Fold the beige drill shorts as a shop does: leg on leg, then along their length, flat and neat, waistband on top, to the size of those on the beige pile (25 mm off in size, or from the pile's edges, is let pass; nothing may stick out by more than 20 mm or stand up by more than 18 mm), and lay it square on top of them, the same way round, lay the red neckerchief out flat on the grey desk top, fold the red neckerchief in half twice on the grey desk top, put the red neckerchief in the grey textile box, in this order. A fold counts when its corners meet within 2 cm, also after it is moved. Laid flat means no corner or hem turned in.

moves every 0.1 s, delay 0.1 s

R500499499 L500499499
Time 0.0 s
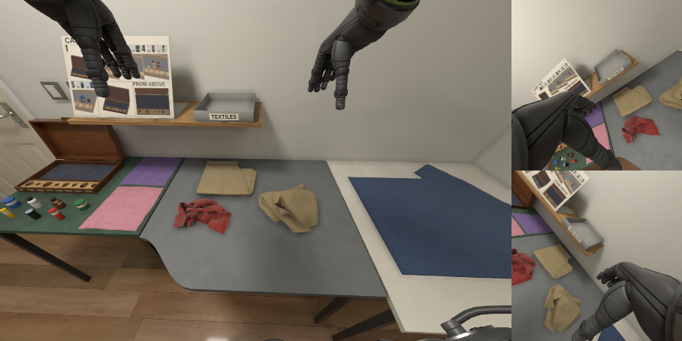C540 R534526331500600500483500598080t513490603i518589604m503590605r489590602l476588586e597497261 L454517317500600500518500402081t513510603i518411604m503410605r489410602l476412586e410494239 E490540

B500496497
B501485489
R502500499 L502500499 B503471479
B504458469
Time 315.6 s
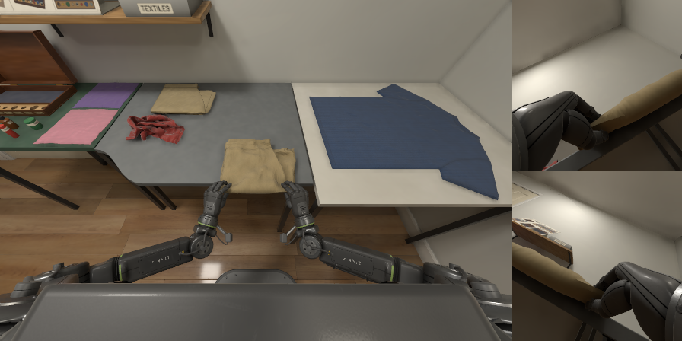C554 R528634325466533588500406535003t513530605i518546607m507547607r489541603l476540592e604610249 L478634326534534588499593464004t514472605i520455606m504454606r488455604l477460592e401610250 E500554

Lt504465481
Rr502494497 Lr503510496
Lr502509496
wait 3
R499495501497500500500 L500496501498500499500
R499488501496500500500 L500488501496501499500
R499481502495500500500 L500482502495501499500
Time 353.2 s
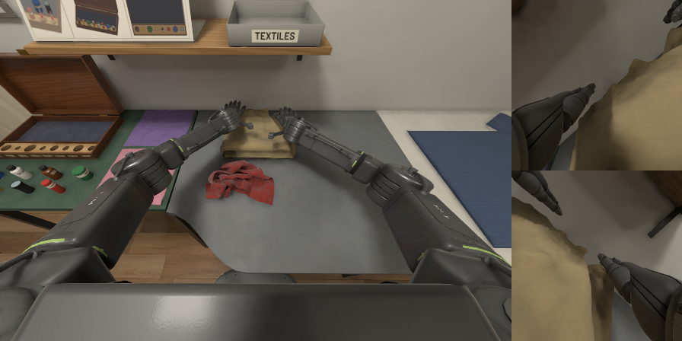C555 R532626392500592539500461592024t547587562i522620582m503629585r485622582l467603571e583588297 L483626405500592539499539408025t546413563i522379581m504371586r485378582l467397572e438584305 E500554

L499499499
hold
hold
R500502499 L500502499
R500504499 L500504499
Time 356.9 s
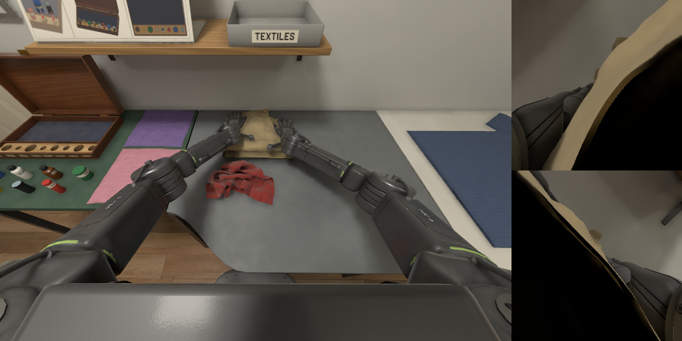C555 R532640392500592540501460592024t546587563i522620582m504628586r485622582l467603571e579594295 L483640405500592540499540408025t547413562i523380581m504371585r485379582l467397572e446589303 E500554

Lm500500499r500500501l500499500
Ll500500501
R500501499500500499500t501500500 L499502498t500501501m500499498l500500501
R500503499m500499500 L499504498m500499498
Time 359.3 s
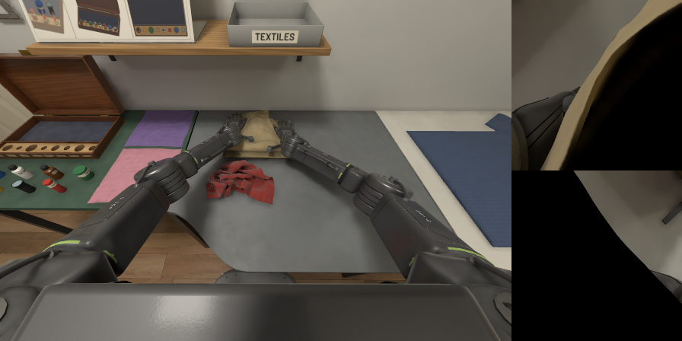C554 R532642393500591541501459591024t547587563i523621581m503628587r486622582l467603571e578595296 L483642406501592540499540408025t546413562i523379581m504371585r485378582l466396571e447590304 E500554

Rt501499501i500499500m501499499 Lt497500502l500501500
Ri500499500m501499499 Lt497500502m500501501
Rt501499501i500499499m500499498r499500500 Li500502502l500500499
Ri500500498
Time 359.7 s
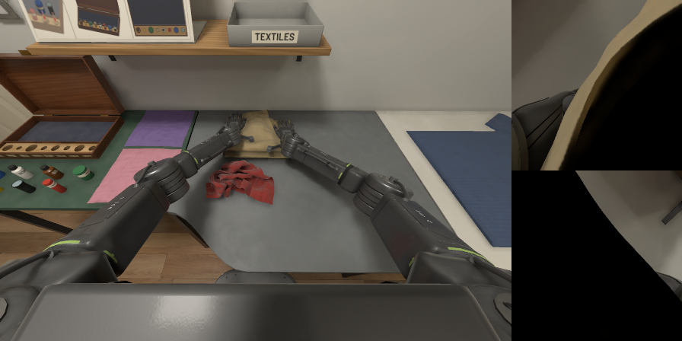C554 R532642393500591541501459591024t547587563i523621581m504628587r486621582l467603571e578595296 L483642406500592540499540408024t544412562i522379581m504371586r485378582l467398573e447590304 E500554

Ri500500497m500501495 Lm500500501l500499498
Ri500499500 Ll500499497
Rt501499501i500499500m500503496 Ll500499497
Ri500498503m500503497 Ll500499497
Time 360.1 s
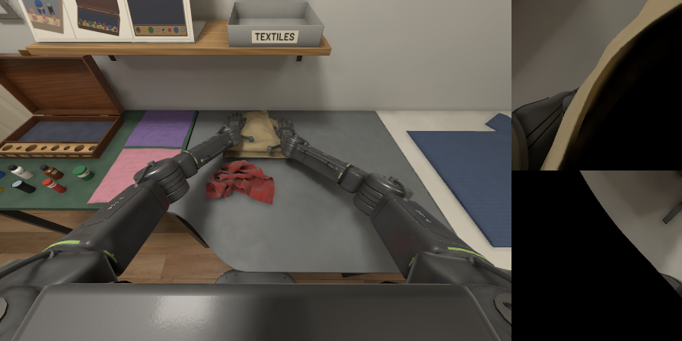C554 R532642393500592540501460592026t547587563i523622577m504629582r485622581l467603571e578595296 L483642406500592540499540408025t544412562i522379581m503371585r485378582l467398573e447590304 E500554

Ri500497504m500499504r500499501 Li501502503l500498496
Ri500497505 Ll500498495
Ri500499503 Lm500501500l499497494
Ri500498504 Li501501501l499497493
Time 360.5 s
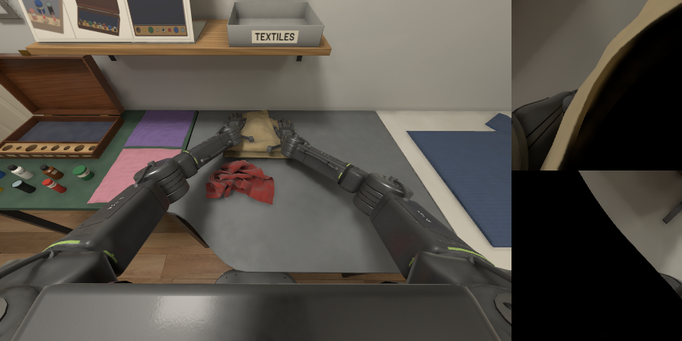C554 R532642393500592540501460592026t547587562i523622579m504630584r485622581l467603571e578595296 L483642406500592540499540408025t544412562i522379581m504371586r485378582l467396571e447590304 E500554

Ri500496505m500499502 Lm500500499l499496492
Li501500500l500499498
Ri499496505m500498502 Ll500501503
Rm500498502r501499501 Li501500500m500500501l501503505
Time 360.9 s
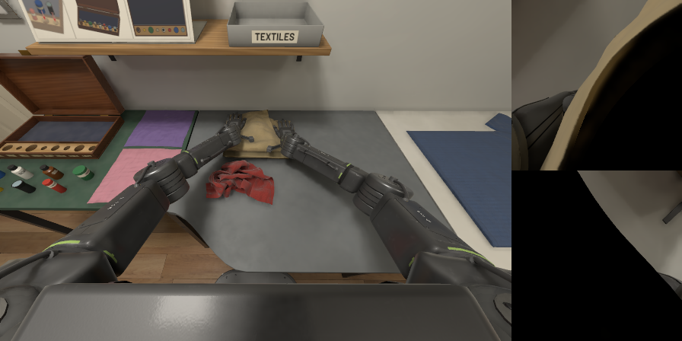C554 R532642393500592540501460592025t547587562i523621580m504630585r485622581l467603571e578595296 L483642406500592540499540408025t544412562i522379581m503371585r485378582l466393565e447590304 E500554

Ri499496504 Li501501500l501504505
Li501501500
Ri500496504 Li501501500l500501502
R500503499 L499504499i501500499
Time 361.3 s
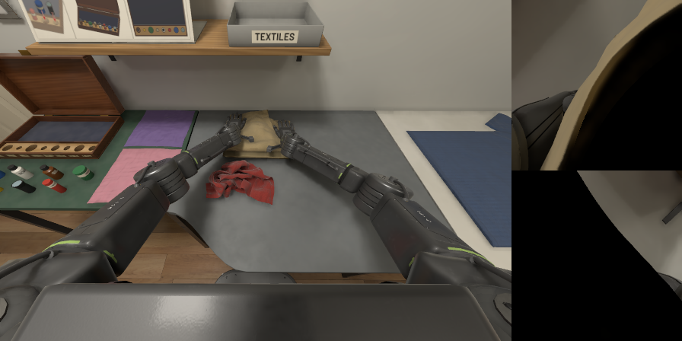C554 R532642393500592540501460592025t547587562i522621581m503629586r485621582l467603571e578595296 L483642406500592540499540408025t544412562i523379581m503370585r485378582l466396571e447590304 E500554

R500494499r500500501 L499495499i501500499
R500483499 L498484499i501500498m500501500r501501502
R500474500 L499475500i501499497l500500499
R500467499 L499469499i501499496l500499499
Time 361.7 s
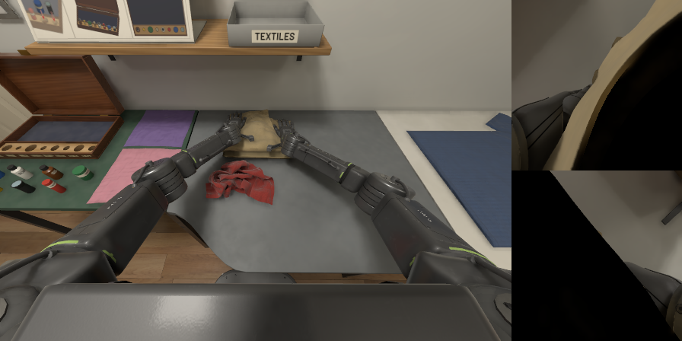C555 R532639392500592540501460592024t547587563i522618584m503628586r485622582l467603571e580593295 L483639405500592540499540408024t543413563i523380582m504372586r485379583l466397572e444589303 E500554

R499468498t500501499i500502499m500501499r500500499 L499469498t502500500i500499498r500499498l500500499
R500472497i500503497 L499472497t504500499r499498497l500501501
R500478496499500500500t499501499r500500499 L497478492i499500501r499499498l500501501
R501483492r500499500e509491501 L494483485
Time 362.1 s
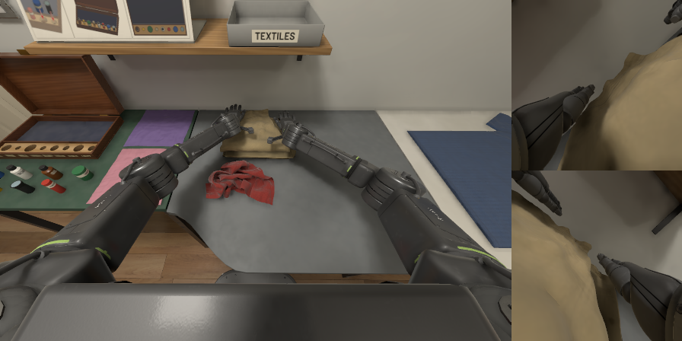C555 R532630392501592540501460592025t548587563i522620583m503629586r486620584l467603571e582591296 L483630405500592540499540408025t545413564i523379580m504372585r486378582l466397571e440587304 E500554

R502486486i500499500r500499500 L490486474e468501492
R502487481r499503496 L489487466
R502489477i500503496 L488489459
R502492475 L489492456
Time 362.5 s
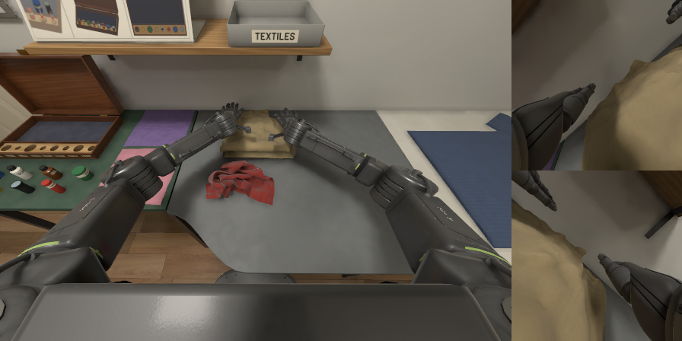C555 R533624388501592539501461592022t547587562i522616587m503629586r486617587l467603571e586588295 L480624397500592540499540408025t547413563i523379581m504372585r485378581l466397572e430587301 E500554

R502495475 L492495457
R500497475 L496498460
R498499476 L499500464e482504488
R495501477 L501502467
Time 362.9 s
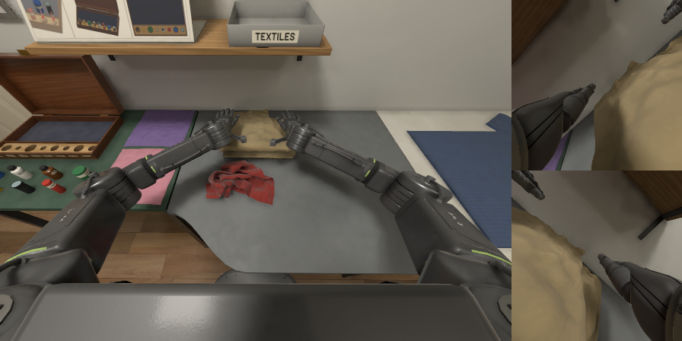C555 R533622379500592539501461592023t547587562i522618585m503629586r485619585l467603571e592589292 L477622383500592540499540408025t547413563i523379581m503372585r485378581l466397572e418590295 E500554

R492503478 L503503470
R491504479 L503504474
R493502485 L503502482
hold
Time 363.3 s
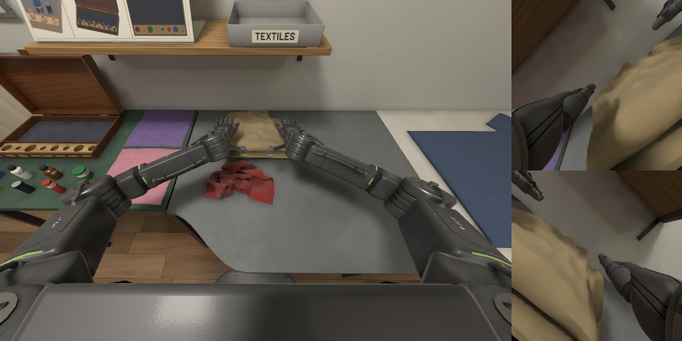C555 R531623372500592539501461592023t547587562i522618585m503629586r485619585l467603571e593591289 L478623372500592540499540408025t547413563i523379581m504372585r485378581l466397572e413592291 E500554

L501500497
hold
hold
R499506498 L501506499
R498513497501500500500e497504499 L503513498
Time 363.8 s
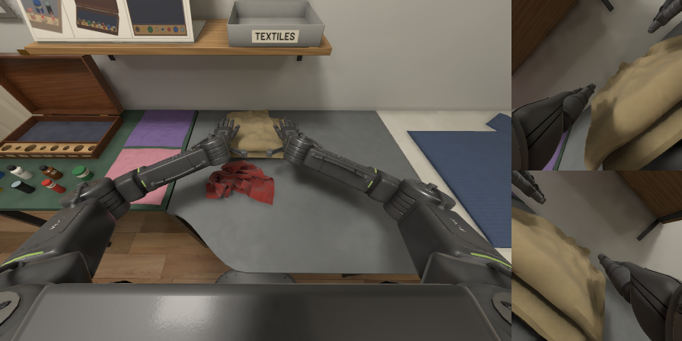C555 R530623370501592539501461592023t547587562i522618585m503629586r485619585l467603571e593592289 L478623370500592539499539408025t547413563i523379581m504372585r485378581l466397572e413592290 E500554

R497518497e496506498 L504518497
R496519497e495507498 L504519496
R496519497e494508498 L504519496
R496518497 L504518497
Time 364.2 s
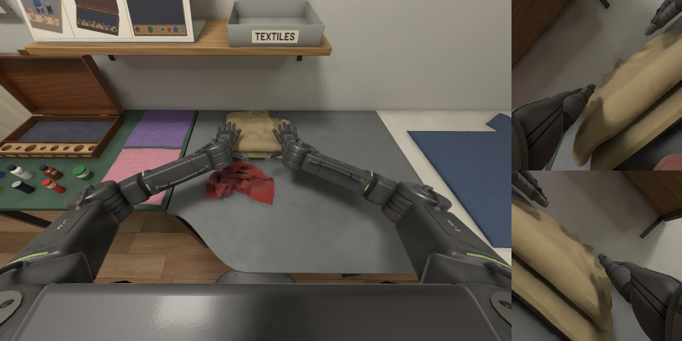C555 R529629369501592540501460592023t547587562i522618585m503629586r485619585l467603571e592594288 L479629370500592539499539408025t547413563i523379581m504372585r485378581l466397572e414595289 E500554

R498512498501500500500 L503512498
R499506498
hold
hold
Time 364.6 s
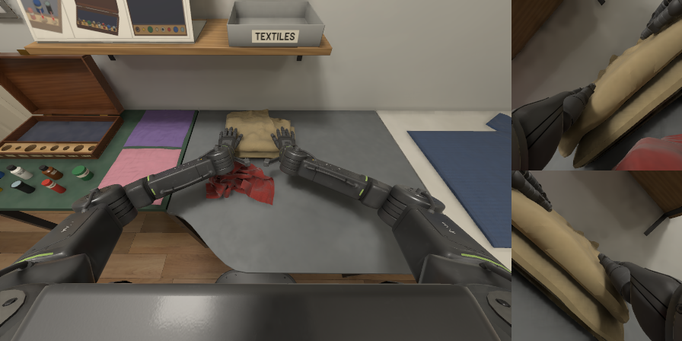C555 R528634369501592540501460592023t547587562i522618585m503629586r485619585l467603571e591596287 L480634369500592539499539408025t547413563i523379581m504372585r485378581l466397572e416597289 E500554

L500499499
R500500499
R500502499 L500502499
R500504499 L500504499
R500505499 L500506499
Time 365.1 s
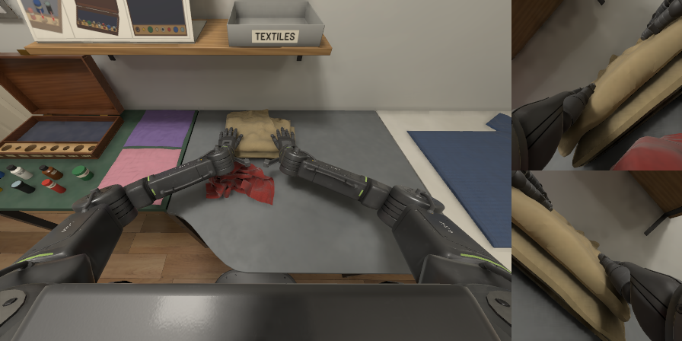C555 R528634369501592540501460592023t547587562i522618585m503629586r485619585l467603571e591596287 L480634369500592539499539408025t547413563i523379581m504372585r485378581l466397572e416597289 E500554

R500506499 L500506499
R500506499 L500507499
R500507499 L500507499
R500507499 L500507499
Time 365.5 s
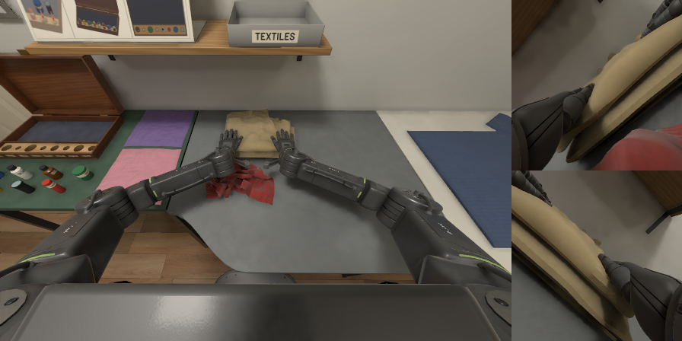C555 R528636369501592540501460592023t547587562i522618585m503629586r485619585l467603571e590597287 L480636369500592539499539408025t547413563i523379581m504372585r485378581l466397572e416598288 E500554

R500507499i500499500 L500506499
R500506499i501502497 L500506499
R500506499i501503496 L500507499e502500501
R500507500i501504495 L500507499t500500499
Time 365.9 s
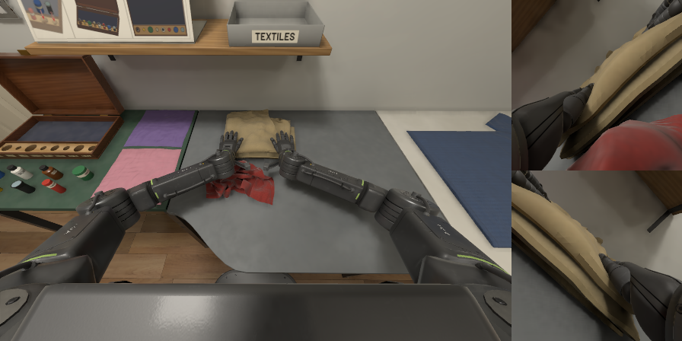C555 R528639369501591540501460591024t547587562i522618584m503629586r485619585l467603571e590599286 L480639369500592540499540408025t547413563i523379581m503371585r485378581l466397572e417599288 E500554

R500508500i500503495 L500508500m500500501
R500508500i500501498r500499500 L499508500r500500501
R500509500i500501497r500503496l500500501 L499509500t500500501i500501501
R501510500i500501497r500500499 L499510500i500502502
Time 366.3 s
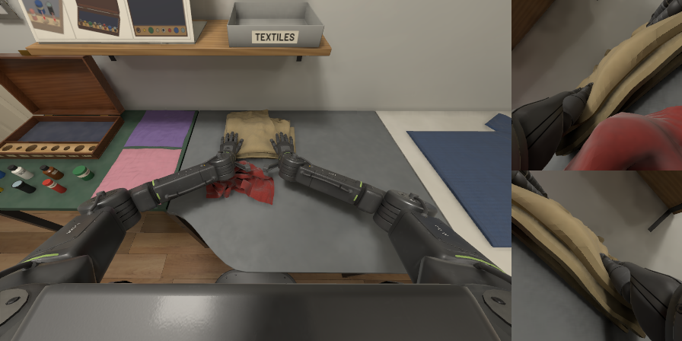C554 R528641369500591541501459591024t547588562i522620582m503629586r485619585l466604570e589600286 L480641370500592540499540408026t547412561i523378580m504369584r485377581l466397572e417599288 E500554

R500499500i500501496r500504494 L500499500m500502503r500501500
Rt499499502i500501496r500501498 Lt500501502i500503503m500503504
Ri500500496r500501497l500499501 Lr500500499
Ri501500498r500501496l500499501 Lt501501502m500503503r500499499
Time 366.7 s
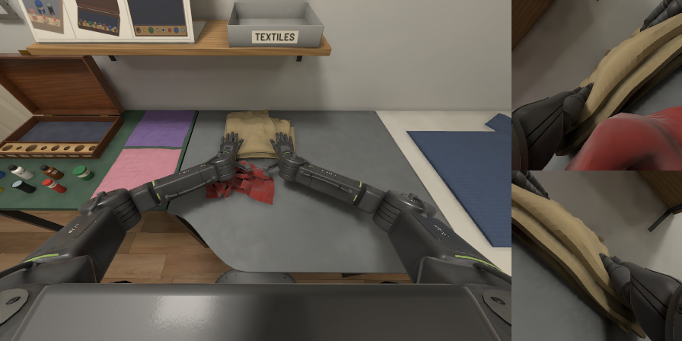C555 R528640369500591541501459591025t547587562i522622577m503629586r485620584l466604571e589599286 L480640369500592540499540408025t547412562i523379581m504371585r485379583l466397572e417599288 E500554

Rr500504492 Lt501501501i500502502r500499498
Ri500499504r500503494 Lt501501501i500502502r500499498
Rr500501500 Lm500502501r500499497
Rr500501500l501499500 Lr500499497
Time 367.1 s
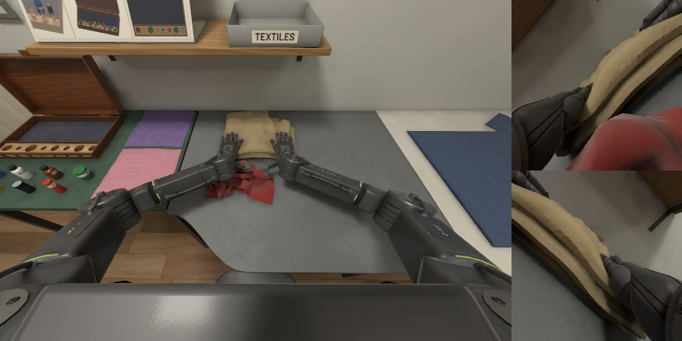C555 R528640369500591541501459591026t547587563i523622578m503629586r485623578l466603572e589599286 L480640369500592540499540408025t547413563i523380581m504371586r485379583l466397572e417599288 E500554

Ri500498503r500499502 Lt499500501r500498496
R501502499i500498503r500498503 L499502499i499501502r500498495
R501503499 L499504499m500502503r500497493
R501505499 L499505499t501501500r500497494
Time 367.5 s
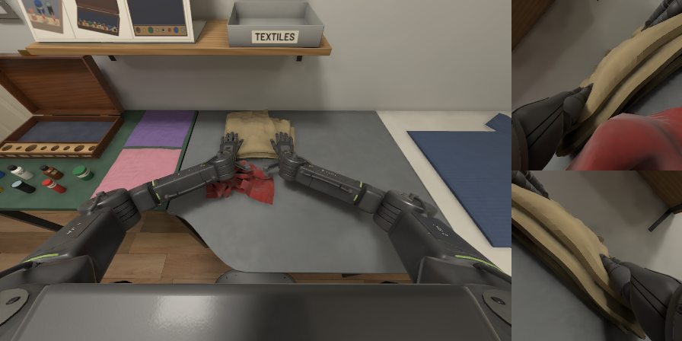C555 R528640369500591541501459591025t546587563i523621581m503629586r485622581l467603571e589599286 L480640369500592540499540408025t547413563i523379581m504371585r485378581l466397572e417599288 E500554

Ri499498502l501500501 L499505500r500501502
R500505500 L499505500t500500501
R500505500l501499502 L500505500499499500500r500503505
R501505499i499498503l500499502 L500506499i499503503r500501502
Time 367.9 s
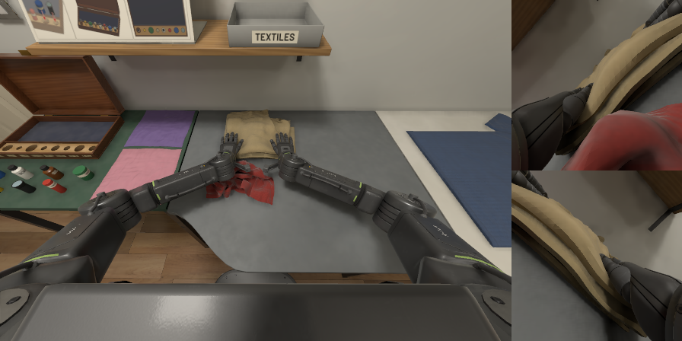C554 R528641369500591541501459591025t546587562i523621581m503629586r485622582l467604571e589600286 L480641370500591541499541409025t547413562i523379581m504371585r485378581l466397572e417600288 E500554

R501505499 L499506499m500503504
R501506499 L499506499
Rl500499500 L499506500r500501501
Rl500501499 L499507500
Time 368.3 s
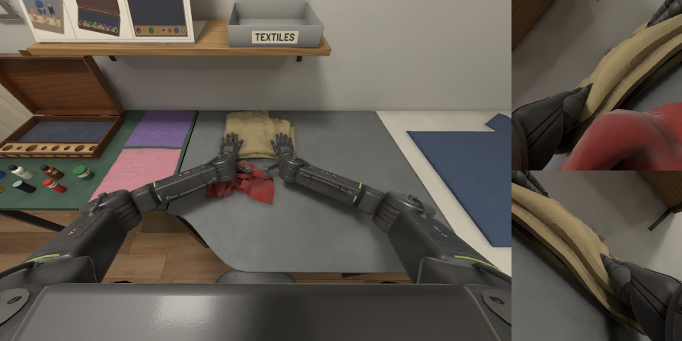C554 R528641369500591541501459591025t547587562i523622580m503629585r485622581l467603572e589600286 L480641370500591541500541409025t547413562i522379581m504370585r485378581l466397572e418600288 E500554

R500506500l500500499 Lm500504504
Rl500501498
Rl500500499 L499507499r500501502
Rt500499501m500499501 Li500504504m500504505
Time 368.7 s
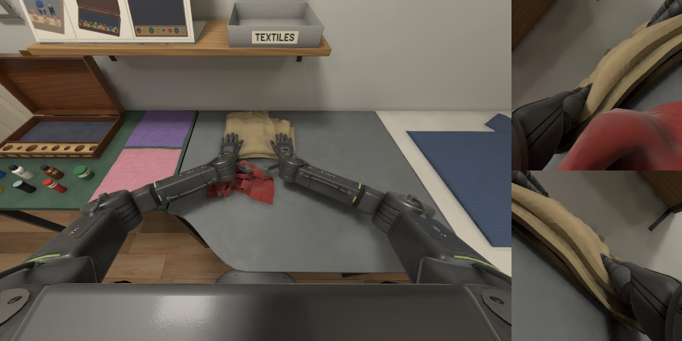C554 R528642369500591541501459591025t546587562i522622580m503629585r485622581l466603571e589600286 L481641370500591541500541409025t547412562i522379580m504370585r485378581l466397572e418600288 E500554

Lr500502502
Rt499499501i500497503 Lm500505505
Ri500496503r500499501 Li500504505m500505505
Rt497500502i499495504 L498507500
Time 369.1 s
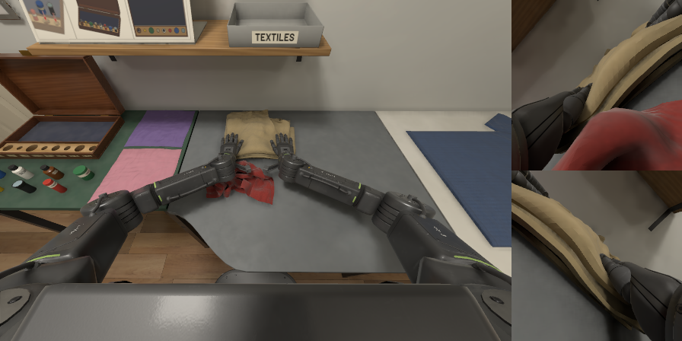C554 R528642369500591541501459591025t546587562i523621580m503629585r485622581l466603571e589600286 L481642370500591541500541409025t547412562i523379581m504371585r485378582l466397572e418601288 E500554

Rt495501502 Lt500501502
Rt494501502l500500501 Lm500505505
Rt497500502i500495505m501499501
Ri500495506r500499502 Lm500505506
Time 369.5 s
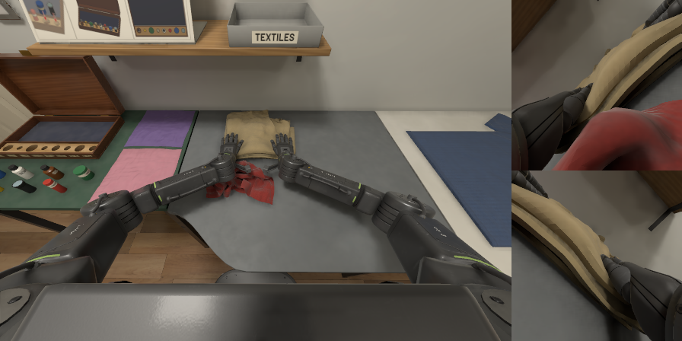C554 R528642370500591541501459591024t543588562i522621580m503629586r485622581l466604571e589600286 L480642370500591541500541409025t547413562i523379581m504371585r485378582l466397572e418601288 E500554

Lt501501501i499504505
Rt499499501l500500499
Rl500499500 Lt500501502
R501503500 L499504500m500506506
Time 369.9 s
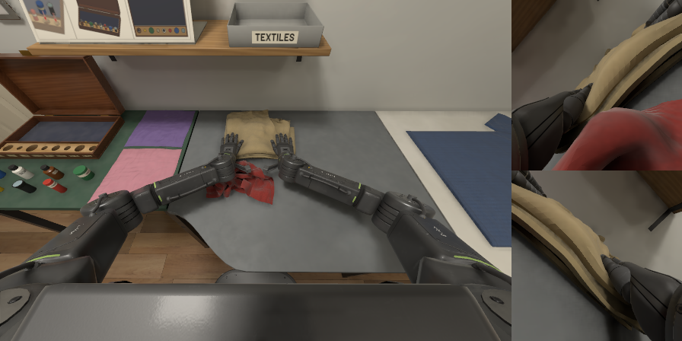C554 R528642370500591542501458591024t544588562i522621581m504628586r485622582l466603571e589600286 L480642370500591542500542409025t547413562i523379582m504371585r485378582l466397572e418601288 E500554

R501492500498500499500r500499500 L499495500i499504504
R501480500r500499500 L498485500497500500500t501502501i499504503
R501471500497500499500i500496505m499500500r500499500 L498476500t502501501
R501467500m499501499r500499500 L498470499497501500500t500501500i500501500r500500499
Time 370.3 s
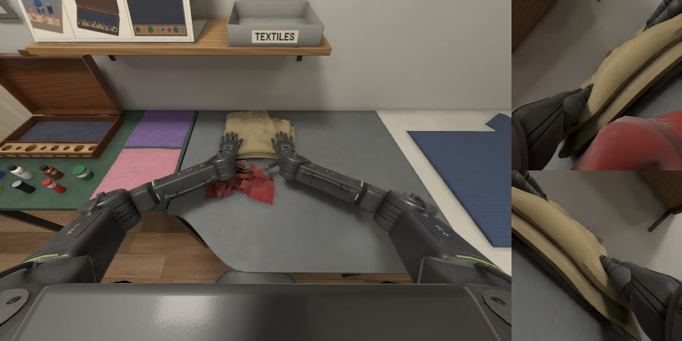C555 R528638369501592540500460592023t543587563i522617584m504628586r485619585l466603571e589599286 L480638369500592540500540408023t547414564i522382584m504374589r485379583l466397572e417599287 E500554

R500470500t503500500i500502498r500503496 L498468498t500499499i500499499m500501501r500499499
R499478501i500504496 L496470498t499499499i501498498m500497496e493485507
R496486506t503500499 L490473496i500498498m500495495
R492491513i500502498e490493512 L481475493i500498498
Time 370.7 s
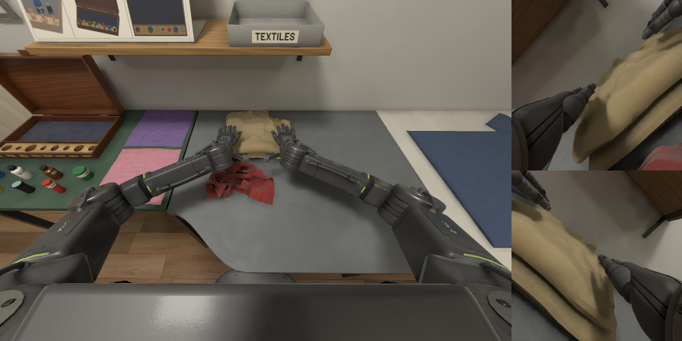C555 R528628369501592539500461592024t546587563i522620583m503629585r486619586l466603571e591596288 L479628369501592538499538408023t547413563i522382583m504374589r485378582l466397572e415595289 E500554

R486494520 L471477488
R482494527 L463478485
R479496532 L458481483
R478497535 L457483483
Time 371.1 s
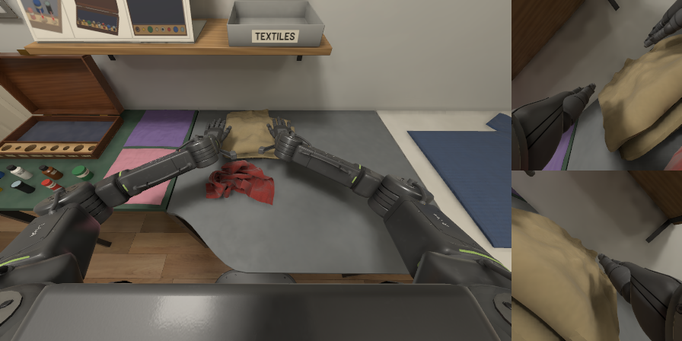C555 R523626377501592538500462592025t547587562i522621582m503629585r486619585l466603571e586593292 L469620365501592538499538408025t547413563i522380582m504371586r485378582l466397572e406590286 E500554

R478497536 L460486484e468480478
R480498534r500499500 L467489486
R482500532r500502497 L475492489
R485503530 L482494491
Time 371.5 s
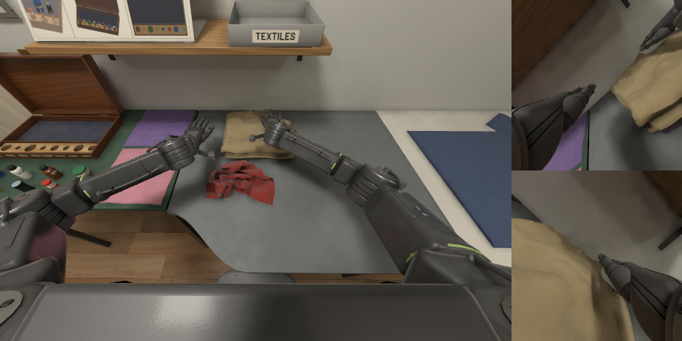C555 R515626391501592538500462592025t547587562i522621582m503629585r486618587l466603571e570590300 L455615359501592538499538408025t547413563i522380582m504371586r485378582l466397572e392583276 E500554

R486506529 L486495493
R487508527 L489496494
R488510525 L492497495
R490510522 L494499495
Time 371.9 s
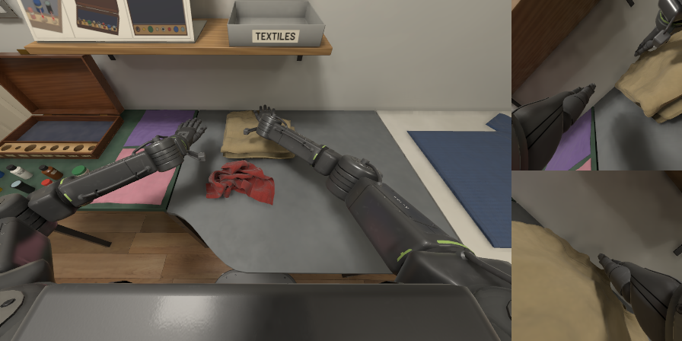C555 R511628400501592538500462592025t547587562i522621582m503629585r486619586l466603571e560588303 L450614357501592538499538408025t547413563i522380582m504371586r485378582l466397572e389581273 E500554

R495507514
hold
R501500500
hold
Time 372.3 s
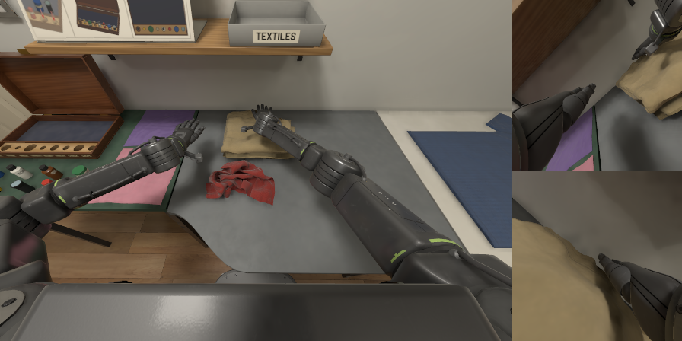C555 R509630405501592538500462592025t547587562i522621582m503629585r486619585l466603571e550585304 L449614357501592538499538408025t547413563i522380582m504371586r485378582l466397572e388580272 E500554

hold
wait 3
R502499498
hold
hold
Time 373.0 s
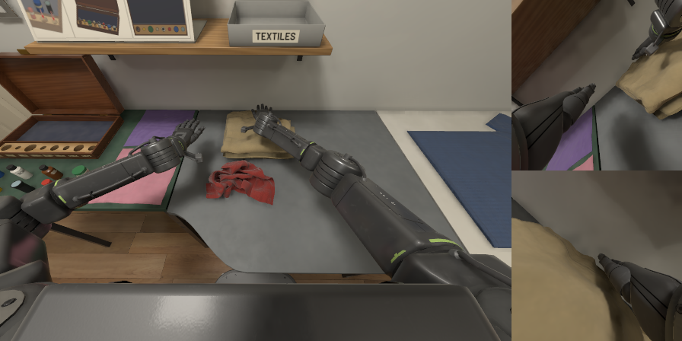C555 R509631405501592539500461592025t547587562i522621582m503629585r486619585l466603571e550585304 L449614357501592538499538408025t547413563i522380582m504371586r485378582l466397572e388580272 E500554

hold
R501500498
R501502498
R501504499
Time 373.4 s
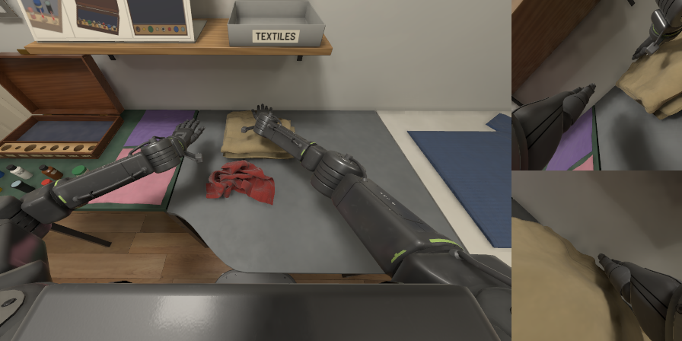C555 R509631405501592539500461592025t547587562i522621582m503629585r486619585l466603571e550585304 L449614357501592538499538408025t547413563i522380582m504371586r485378582l466397572e388580272 E500554

R501505499
R501506499
R501506498r500499500
R500506498r499502497
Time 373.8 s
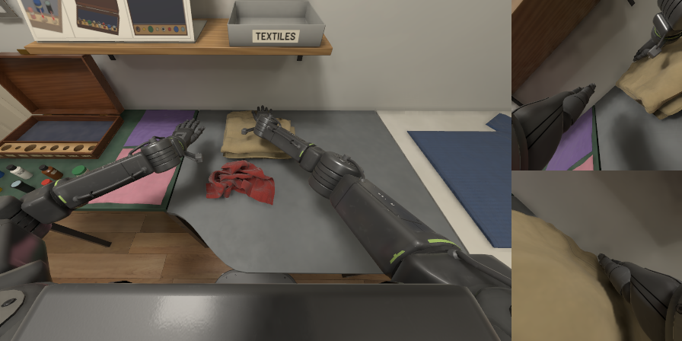C555 R509633405501592539500461592025t547587562i522621582m503629585r486619586l466603571e549586304 L449614357501592538499538408025t547413563i522380582m504371586r485378582l466397572e388580272 E500554

R500506498
R500506498e493496501
R501506499r500503496
R502506499
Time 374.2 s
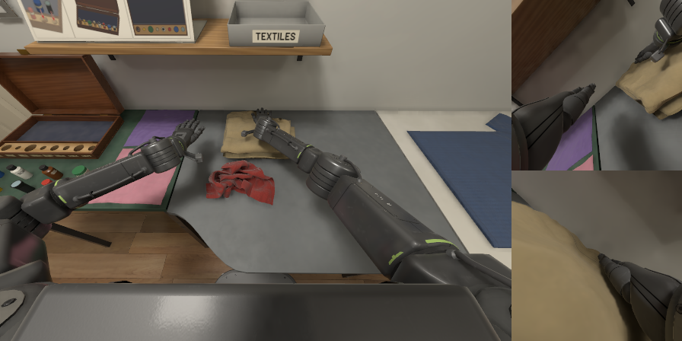C555 R509636405501592539500461592025t547587562i522621582m503629585r485619585l466603571e548586304 L449614357501592538499538408025t547413563i522380582m504371586r485378582l466397572e388580272 E500554

R501506498
R501506498
R501506498r500503496
R501506499r500500499e491496501
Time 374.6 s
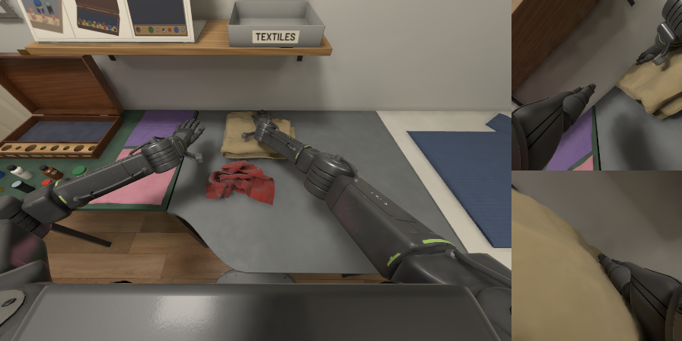C555 R509638405501592539500461592025t547587562i522621582m503629585r485620585l466603571e546586304 L449614357501592538499538408025t547413563i522380582m504371586r485378582l466397572e388580272 E500554

R501507498r500501498e491496501
R502506499r500501497
R501507498r500504493
R501508498i500500499r499504492
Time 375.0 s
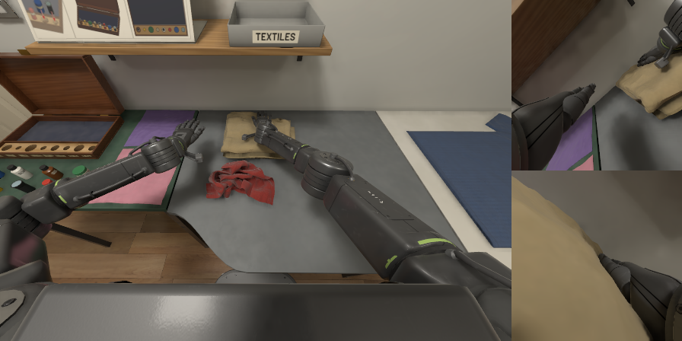C555 R509640405501592539500461592025t546587562i522621581m503629585r486620584l466603571e544585304 L449614357501592538499538408025t547413563i522380582m504371586r485378582l466397572e388580272 E500554

R501509498i500499499r500501495
R502498499i500499499r499501495
Rt501499501i500499499
R502497498t501499502i501499498r499503496
